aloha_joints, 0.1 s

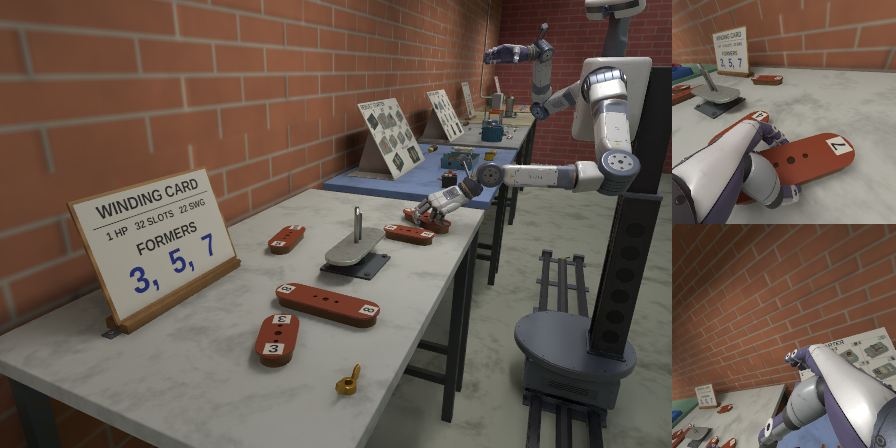R joints 54 51 -12 142 -113 67 -83, 425 -104 495, 21 91 -36, 96 -12 26, 96, tips 15 -12 123, 21 106 124, 4 106 125, -13 107 122, -28 104 102. L joints -16 50 20 89 43 -39 50, 499 605 22, 44 -24 -86, -63 -77 -11, 53, tips 15 -13 124, 24 -84 125, 6 -78 125, -10 -40 58, -21 -40 53. Torso joints 774. Base. Camera 182 1868 449, 42 -85 -33, -90 -44 0
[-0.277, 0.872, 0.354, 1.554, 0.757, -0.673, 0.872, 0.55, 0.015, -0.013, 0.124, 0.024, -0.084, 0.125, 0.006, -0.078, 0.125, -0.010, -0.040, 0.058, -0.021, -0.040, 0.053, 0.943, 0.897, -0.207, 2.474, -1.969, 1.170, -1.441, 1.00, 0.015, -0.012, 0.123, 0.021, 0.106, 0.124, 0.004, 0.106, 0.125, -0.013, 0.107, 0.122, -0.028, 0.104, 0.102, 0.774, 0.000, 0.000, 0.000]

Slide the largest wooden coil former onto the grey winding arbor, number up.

[-0.299, 0.899, 0.385, 1.601, 0.784, -0.711, 0.877, 0.40, 0.017, -0.033, 0.121, 0.023, -0.069, 0.124, 0.006, -0.069, 0.123, -0.010, -0.041, 0.057, -0.021, -0.041, 0.052, 0.941, 0.899, -0.204, 2.475, -1.967, 1.169, -1.441, 1.00, 0.015, -0.012, 0.123, 0.021, 0.106, 0.124, 0.004, 0.106, 0.125, -0.013, 0.107, 0.122, -0.028, 0.104, 0.102, 0.774, 0.000, 0.000, 0.000]
